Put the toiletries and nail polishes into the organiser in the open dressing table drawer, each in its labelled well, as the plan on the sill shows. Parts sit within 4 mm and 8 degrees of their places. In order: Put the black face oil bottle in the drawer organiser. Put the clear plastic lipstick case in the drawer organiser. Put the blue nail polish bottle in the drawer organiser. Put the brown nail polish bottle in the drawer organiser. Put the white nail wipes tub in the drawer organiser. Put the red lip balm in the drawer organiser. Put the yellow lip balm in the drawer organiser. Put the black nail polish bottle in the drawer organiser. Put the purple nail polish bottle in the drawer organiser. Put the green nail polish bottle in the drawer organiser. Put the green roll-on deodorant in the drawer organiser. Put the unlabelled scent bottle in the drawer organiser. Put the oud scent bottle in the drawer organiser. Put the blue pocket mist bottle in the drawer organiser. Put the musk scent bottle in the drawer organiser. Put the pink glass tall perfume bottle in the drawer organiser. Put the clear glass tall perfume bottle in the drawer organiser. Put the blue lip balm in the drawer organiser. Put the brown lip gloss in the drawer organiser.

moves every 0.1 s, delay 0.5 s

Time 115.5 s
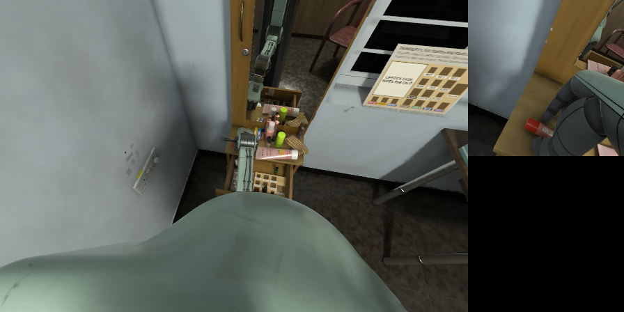C559 R500715393483599505528500596015t519533648i520581650m508552590r486548580e501664274

R490502503493500474500
R491502502494500478500
R494502501496499485500
R498501501498499493500
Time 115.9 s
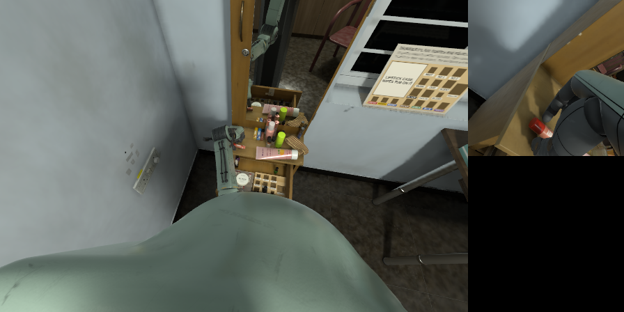C559 R498715394523597493528500596015t519532648i520581650m508552590r486548580e493661282

hold
hold
hold
hold
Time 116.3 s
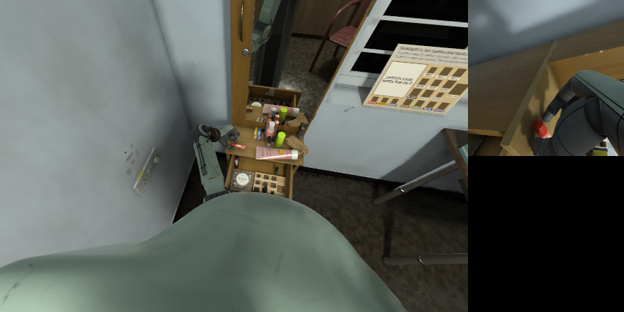C559 R495715394557581484527500596016t520532648i520581650m508552590r486548580e484655292

R500501500500501500500
R499502500500502500500t500501500
R499502500t500504500i500497500
hold
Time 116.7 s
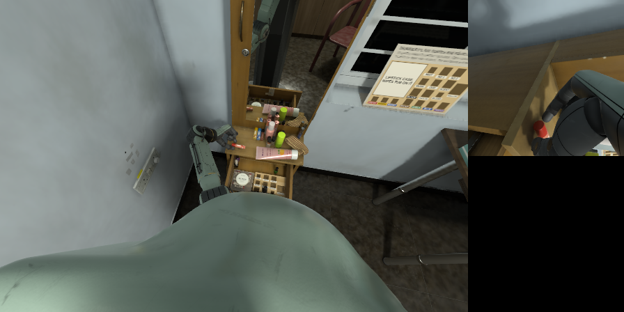C559 R495715395562576483526500596016t520532648i520581650m508552590r486548580e482654294

Rt500504500i500496500
Rt500503500i500495500
Rt500503500
Rt500503500i501494500
Rt500503500i501494500
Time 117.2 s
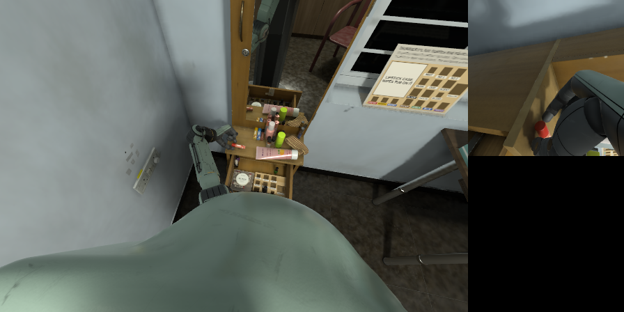C559 R495716395562576482528500596015t519533648i520581650m508552590r486548580e481653295

Rt500503500i501493499
Rt500503500i501492499
Rt500501500i501495499
Rt500505498i501492498m500500498r500500498
